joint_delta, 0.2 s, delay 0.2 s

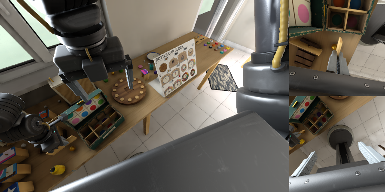R joints 137 3 -85 116 -71 44 -147, 317 5 445, 0 0 -100, 0 -100 0, 110. L joints 101 45 -120 139 -69 -12 -68, 354 295 128, 1 1 -100, -92 -38 -1, 4. Torso joints 736. Base. Head -20 54. Camera 119 -25 662, 55 -20 -81, -34 -94 0

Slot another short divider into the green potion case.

R500500500500500499500500 L474315544482503508235496 B500500500 E501500
